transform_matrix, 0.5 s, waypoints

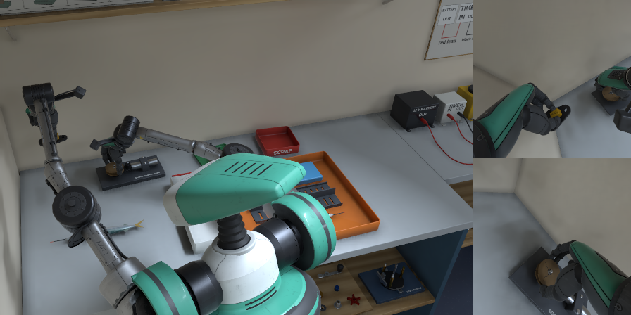R 752 -6 48, 0 0 -100, 100 0 0, 54, tips 15 11 124, 23 81 126, 6 80 126, -10 40 66, -22 39 60. L 754 162 238, 0 -1 -100, -97 25 0, 3, tips 16 -34 125, 16 -58 125, 7 -45 63, -10 -43 56, -22 -42 51. Base. Camera -539 532 1113, 62 -50 -60, -61 -79 3
right matrix: -0.004 1.000 -0.002 0.752 1.000 0.004 0.004 -0.006 0.004 -0.002 -1.000 0.048; gripper: 0.054; thumb: 0.015 0.011 0.124; index: 0.023 0.081 0.126; middle: 0.006 0.080 0.126; ring: -0.010 0.040 0.066; little: -0.022 0.039 0.060
left matrix: -0.252 -0.968 -0.001 0.754 -0.968 0.252 -0.010 0.162 0.010 -0.002 -1.000 0.238; gripper: 0.003; thumb: 0.016 -0.034 0.125; index: 0.016 -0.058 0.125; middle: 0.007 -0.045 0.063; ring: -0.010 -0.043 0.056; little: -0.022 -0.042 0.051
base: 0.000 0.000 0.000

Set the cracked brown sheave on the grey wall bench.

right matrix: -0.004 1.000 -0.002 0.752 1.000 0.004 0.004 -0.006 0.004 -0.002 -1.000 0.050; gripper: 0.037; thumb: 0.016 0.026 0.123; index: 0.023 0.071 0.125; middle: 0.006 0.072 0.123; ring: -0.010 0.040 0.063; little: -0.021 0.039 0.057
left matrix: -0.252 -0.968 -0.001 0.754 -0.968 0.252 -0.010 0.163 0.010 -0.002 -1.000 0.238; gripper: 0.000; thumb: 0.017 -0.045 0.121; index: 0.017 -0.047 0.122; middle: 0.006 -0.045 0.063; ring: -0.010 -0.042 0.056; little: -0.021 -0.042 0.051
